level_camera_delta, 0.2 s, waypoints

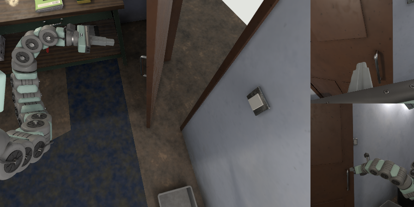R -173 716 585, 92 34 18, 19 0 -98, 0. Base. Camera 1916, 4 93 37, 100 -4 0

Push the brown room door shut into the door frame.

R499501500500500500501 B510503498
